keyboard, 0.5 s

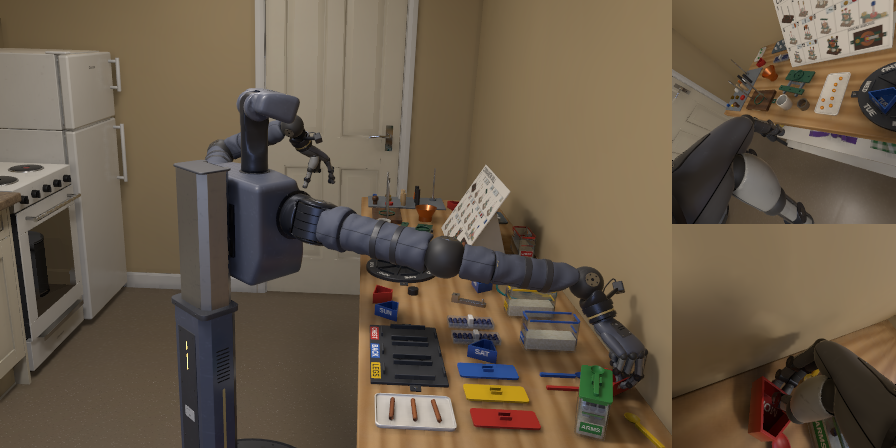R 639 705 1201, 3 100 -4, 57 -5 -82, 0, tips 15 39 124, 24 53 125, 6 52 125, -10 41 59, -21 40 53. L -44 490 2056, 0 100 0, -72 0 -69, 96, tips 15 12 123, 23 -106 124, 6 -106 125, -10 -40 66, -21 -39 60. Base. Camera 744, 1 29 96, 100 -3 0

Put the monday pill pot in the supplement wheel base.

R> a38 r69 w32 q19 index 0 1 1 ring -1 1 -2 little 0 1 -1
